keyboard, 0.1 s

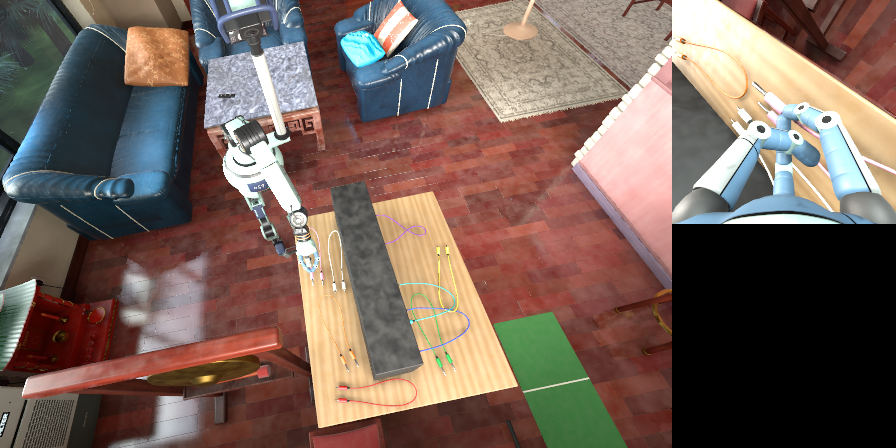R -222 1206 491, 9 80 -59, -12 60 79, 12, tips 0 28 99, 6 3 146, -7 4 146. Base. Camera 1254, -8 86 51, 100 9 0

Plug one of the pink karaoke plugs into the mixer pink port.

> r2 z6
